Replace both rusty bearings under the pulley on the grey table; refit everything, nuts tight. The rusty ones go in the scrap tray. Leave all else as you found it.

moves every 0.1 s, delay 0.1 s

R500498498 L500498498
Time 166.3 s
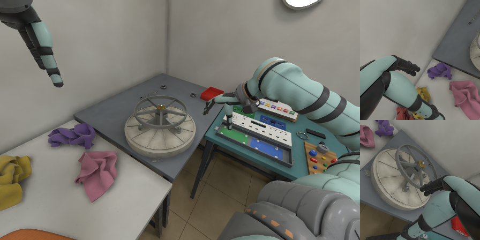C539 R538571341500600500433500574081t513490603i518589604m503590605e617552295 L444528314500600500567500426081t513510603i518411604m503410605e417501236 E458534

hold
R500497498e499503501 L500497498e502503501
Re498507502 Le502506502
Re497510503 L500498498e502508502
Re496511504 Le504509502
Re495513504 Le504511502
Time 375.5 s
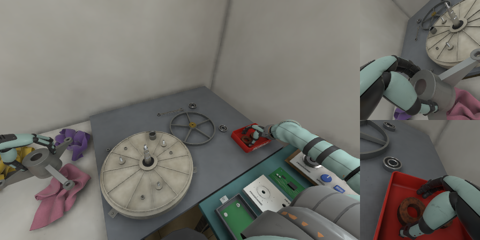C543 R592633364471596501501500600066t512500605i521577605m505580605e624578271 L404591305500600500449500414052t513493604i520429605m505429605e373564217 E470538

Ri499501500
hold
hold
hold
R500497499
hold
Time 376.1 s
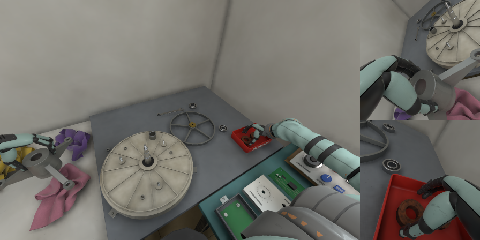C543 R592631364471596501501500600065t512500605i520578605m505578605e624577271 L404591305500600500449500414052t513493604i520429605m505429605e373564217 E470538

hold
R500498498
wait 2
R500487499
R499476499
R498470500
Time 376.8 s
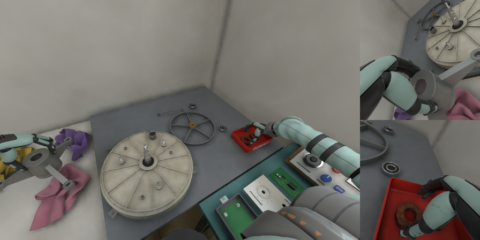C543 R592628364471596501501500600065t512500605i520578605m505578605e625575271 L404591305500600500449500414052t513493604i520429605m505429605e373564217 E470538

R495466503500501500500
R488469510500503500500
R478476518500504500500e496488523
R468484527500505500500
R460490533500506500500
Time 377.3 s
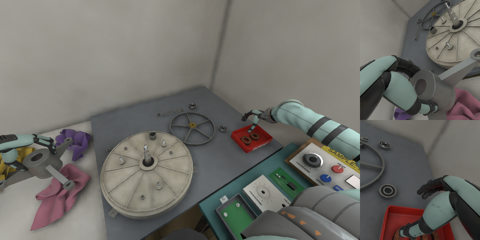C543 R584614372471596502506500600065t512500605i520578605m505578605e625567277 L404592305500600500449500414052t513493604i520429605m505429605e373565217 E470538

R457493535500506500500e480495546
R458492536501507500500e474504547
R458492536501507500500e470513544
R457492535501507500500e464521543
R456492535501507501500
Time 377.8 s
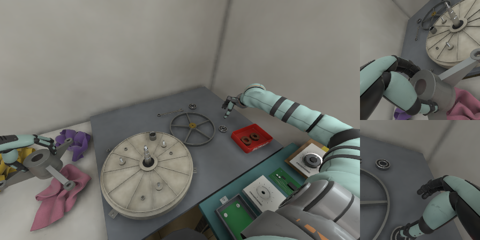C543 R561611392472596505519500598065t512500605i520578605m505578605e613566302 L404592305500600500449500414052t513493604i520429605m505429605e373564217 E470538

R456493535501506501500
R459494532501505500500
R464494527501505500500
R472495520501504500500
R480496514501503500500
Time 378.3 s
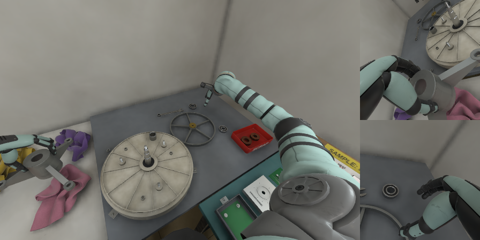C543 R540608410472596508530500595065t512500605i520578605m505578605e590575321 L404592305500600500449500414052t513493604i520429605m505429605e373564216 E470538

R490498506
R497498500
hold
hold
hold
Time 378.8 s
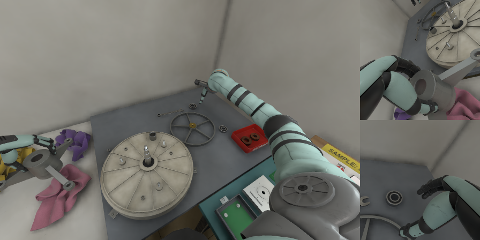C543 R536607413472596509531500595065t512500605i520578605m505578605e583576325 L404592304500600500449500414052t513493604i520429605m505429605e373564216 E470538

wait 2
R501498499
R501497499e498504503 L501496498e499503503
Re499506504 Le498505504
Re500508505 L500497499e497505504
Re500508505 Le496505504
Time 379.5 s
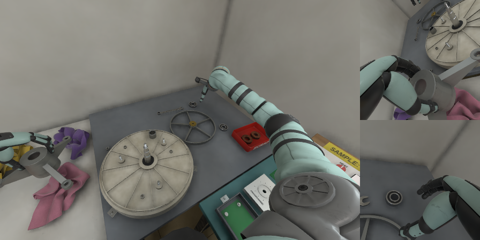C543 R537604412472596510531500595065t512500605i520578605m505578605e584574324 L405589303500600500449500414052t513493604i520429605m505429605e373562216 E470538

R501497498e501509505 L500496499e496507505
Re501510506 Le496507505
Re500511507 Le495508506
Re500512507 Le495509506
Re500511507 Le496509507
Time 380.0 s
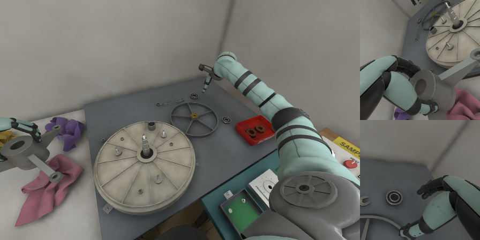C545 R540593407472596510532500595065t512500605i520578605m505578605e589568321 L408578299500600500449500414052t513493604i520429605m505429605e374555213 E470538

R500496499e499510507 Le496509506
Re499510507 L501496498e496509506
Re499511507 Le496510507
R500498498e499512507 Le496510508
Re498512508 L500497499e496510508
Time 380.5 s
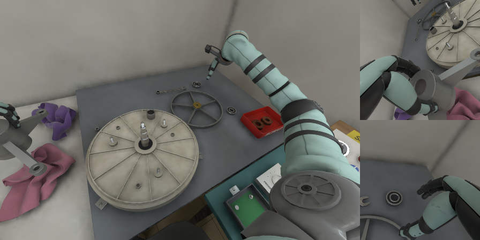C548 R544580401472596510532500595065t512500605i520578605m505578605e594561318 L412564293500600500448500414052t513493604i520429605m505429605e375547210 E470538

Re498512508 Le496511509
R501498499e498510507 Le497510508
Re497508506 L500498498e498509507
R501498498500500500500e497507505 Le499506505
Re497506504 L501498498
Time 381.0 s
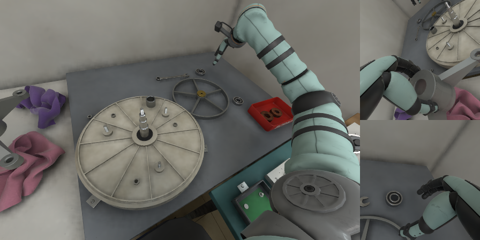C551 R548567394472596510533500595065t512500605i520578605m505578605e598554314 L415552287500600500448500415052t513493604i520429605m505429605e376540207 E470538

L501499499
hold
L500499499
hold
hold
